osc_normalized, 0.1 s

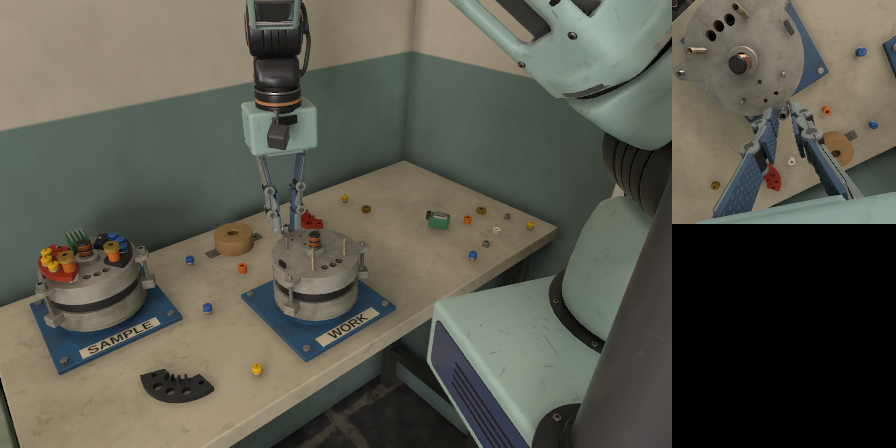R 452 232 124, 0 0 -100, -5 100 0, 18. Base. Camera -203 349 513, 82 -25 -52, -29 -96 0

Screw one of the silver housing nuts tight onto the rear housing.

[-0.007, 0.003, 0.000, 0.000, 0.000, 0.273, 0.74, 0.000, 0.000, 0.000]
